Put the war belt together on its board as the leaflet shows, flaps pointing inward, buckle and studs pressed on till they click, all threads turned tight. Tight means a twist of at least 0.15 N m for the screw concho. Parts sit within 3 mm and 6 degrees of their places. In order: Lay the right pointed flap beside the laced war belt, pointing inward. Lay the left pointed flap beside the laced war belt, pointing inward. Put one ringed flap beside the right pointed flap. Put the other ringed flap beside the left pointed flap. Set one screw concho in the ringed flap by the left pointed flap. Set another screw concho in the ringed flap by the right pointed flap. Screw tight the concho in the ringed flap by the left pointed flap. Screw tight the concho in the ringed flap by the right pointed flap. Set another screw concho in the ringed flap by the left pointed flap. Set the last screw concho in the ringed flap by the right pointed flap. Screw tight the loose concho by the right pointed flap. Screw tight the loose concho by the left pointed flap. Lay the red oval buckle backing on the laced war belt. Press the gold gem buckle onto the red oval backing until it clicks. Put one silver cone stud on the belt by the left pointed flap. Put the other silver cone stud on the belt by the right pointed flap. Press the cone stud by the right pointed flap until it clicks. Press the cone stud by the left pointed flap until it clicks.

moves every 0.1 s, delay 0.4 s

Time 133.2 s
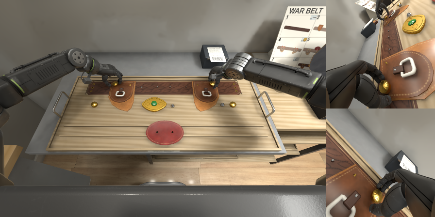C558 R556631370501600495476505597038t513514604i520566605m505564605r492534550l482534545e605564291 L438631370498600504420501440039t512486604i520435605m506434605r492466551l482467546e388568290 E500558

R498498500501453503500r500500502l501500501 L501498500502453497500r500500502l500500501e508512505
R499498499501453503500 L500498501502453497500r500500501
R499499499501453503500 L500498501502453498500l501501502
R499499499501454502500t500502501i500497500m500498500 L500499500501454498500t500497500i500503500m500502500
R499501498502460501500t500504501i500495500m500495500 L500501499498459499500t500495500i500505500m500504500e522509518
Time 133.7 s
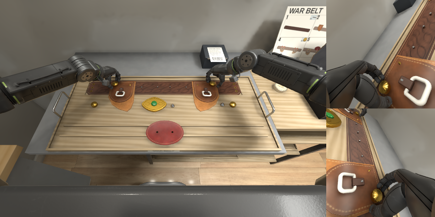C558 R557631370501600496422504562038t512514604i520565606m505564605r492534554l482532549e602567293 L439631370499600504473503404039t512486604i520435605m506435605r492466555l481466548e387569289 E500558

R499501498504468501500t500504500i500495500 L500502499495467500500i500506500m500504500
R499501498503480500500t500505500i500494500m500495500 L500501499495479500500t500496500i500506500m500504500
Rt500505500i500494500m500495500 L500501499t500496500i500506500m500504500
R500500498t500504500i500494500m500495500 Li500506500m500504500
R500500498501501499500t500505500i500499500m500495500 L500500499500501500500t500496500i499501499m500504500
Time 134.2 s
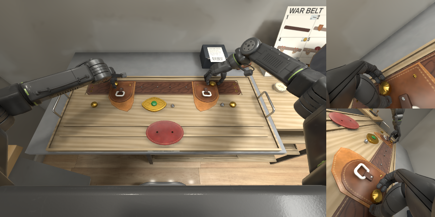C558 R556631370500600498400500504032t513516605i520561606m505561605r492534555l482533550e590571302 L439631370500600504534503406033t512483604i520439605m506438605r492466555l482467550e394573294 E500558

R500500498500510500500t500501500i500498500m500499500 L500500498500510500500t500496500i499500499m500504500
R501500498500519500500t500507499i499495499m500498499e518498489 L500500498500519501500t500501500m500504500
R501500498500526500500t501512497i499492498m500495498r500500498l500500498 L500499498500527501500t500498500i500503500m500501500
R501499498501530500500t502515495i499491497m500493497 L500499499500530500500t501492498i499507499m500503499r500500498l500500499
R501499499501532501500r500500497l501500498 L501499499500531500500t501486496i499509498m499505497l500500498
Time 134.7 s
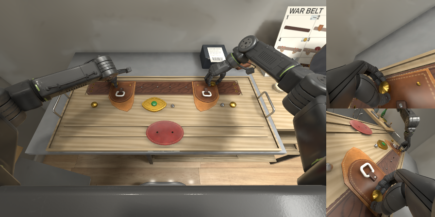C558 R556631370500600500400500493023t513521605i520557606m505556606r492534555l482533550e589571302 L439631370500600500546500411023t512479604i520443605m506443605r492466555l482467550e396574295 E500558

R500499499501532501500t503515496i498490497m500491497l501500498 L501499499500531500500t501486496i499509498m499506498r500500497
R500499499500532501500r500500498 L501499498500531500500t501486496i499510498m500507498l501500498
R500499499500531501500r500500498l500500498e516490488 L500499498500531499500r500500498l501499498e492490494
R501499498501531501500r500500498l500500498 L500499499500532499500i499510497r500500498
R501499498501531501500 L500499498500532499500r500500498l500500498
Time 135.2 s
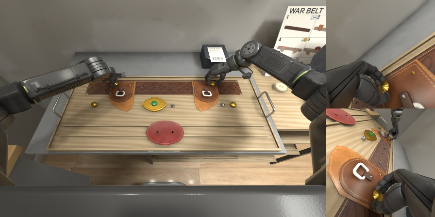C558 R556631370501600500405501530020t512523604i521556605m505556605r492534553l483533548e599570295 L439631370499600500510500400021t513477604i520443605m505445605r492466554l482467549e390571291 E500558

R501499498501531501500m500493498r500500498l500501498 L501499498500531500500
R501499498500531501500 L501499498500531500500t503487496r500500498l500500498
R500499498500531501500 L501499498500531500500
R500499498500532501500 L501499498500531500500
R500499498500532500500r500501499l500501499 L501499498500531500500r500499498l500499499
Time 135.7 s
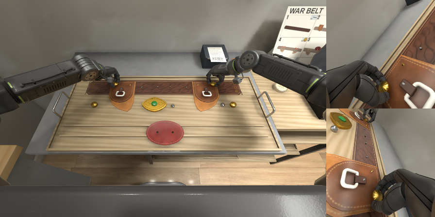C558 R556632370501600500427500568020t512523604i520555606m505555605r492533550l482533545e605565290 L439631370500600500465500406020t511477604i521444605m506445605r492466551l482467546e387568289 E500558

R500499498500532500500 L501499498500532499500
R500499499501532500500 L501499497500532499500
R500499499501532500500 L501499497500532499500
R500499499501532500500t503515496m499492497r500501499l500501500e491506508 L501499497500532500500
R500499498501532500500 L501499497500532500500t504486496i498510497r499499499l500499499
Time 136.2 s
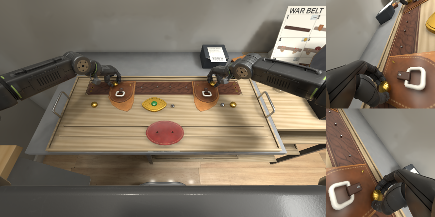C558 R556631370500600500463500593020t512523604i520556606m506555605r492534548l482534543e606564289 L439631370499600500429499430020t512477604i521444605m505445605r492466548l482466544e389568291 E500558

R500499499501531500500 L500499497499532500500
R500499499500531500500 L500499497499531500500
R500499499500531501500t502514497i498491498m500495498r499501500 L500499497499531501500
R500499498500530500500t502511497i499493498m500496498 L500499497500530501500t503490498i499508498m500505498r500499500
R500498498500521500500t501504499i500498499m500499499r500501500 L500498497500521501500t501496499i500503499m500502499r500499500
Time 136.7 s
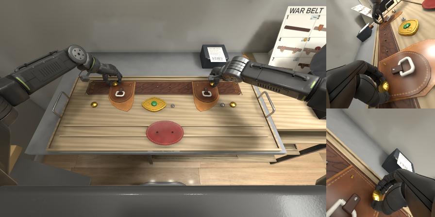C558 R556631370500600500508500600020t513523605i520555606m505555605r492535547l482535543e603567292 L439631370500600501405500468020t512477604i520444605m505445605r492465547l482465543e396572296 E500558

R500498498500509500500t500500499i500501500m500501500r501499500 L500498497500509500500t500501500i500499500m500499500r500501500e511496509
R500497499499495500500t500499500i500502500m500501500 L499497497502495500500t500501500i500498500m500498500r500501500
R499496499497484500500t500499500i500502500m500502500e505492498 L499496496504484500500t500501500i500498500m500498500
R499496499497472500500t500498500i500502500m500503500e510489494 L500496496504472500500t500502500i500498500m500497500
R499497499498463500500t500495500i500505500m500506500r500500501l500499501 L500497497503463499500t500505500i500495500m500494500r500500501l500501501
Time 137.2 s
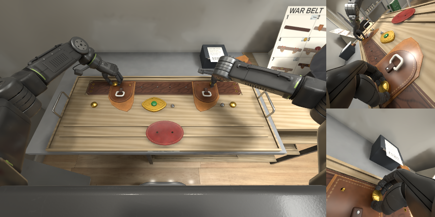C558 R556631370500600500544500590021t513521605i521556605m504555605r492536547l482535543e599569295 L439631370500600501400500506022t512478604i520443605m505445605r491464547l482465543e404572302 E500558

R500498499500457501500t500494500i500507500m500508500 L500498498502457498500t500506500i500494500m500492500r500501503l501502502
R501499499500454502500r499499505l500499502 L500499498501454497500t500505500m500495500r500499504l501503503
R502499499500454502500i499503500m501503500r499499504l501498505 L501499498500453497500r500501505l500501504
R501499499500454502500l500499503 L501499498501453496500l500500503
R501499500501454502500r500501503 L502498498501454496500r500501503l500500502
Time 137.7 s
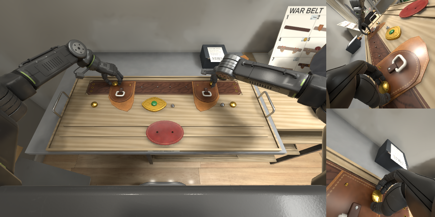C558 R556631370501600497515503599030t513517605i521560606m504560605r492535548l482535543e603566293 L439631370498600505403500475031t512482604i520438605m505439605r491465548l482465543e393570295 E500558

R501498501501454502500r500501503l500500501 L502498498501455496500l501501502
R501498501501454503500r500500502 L502498499501455496500r500500502
R500498500501453503500r500500501 L501498500502454497500e503506501
R499498500501453503500r500499501l500500501 L501498500502453497500l500500501
R498498499501453503500l500500501 L500498501502452498500r500500501
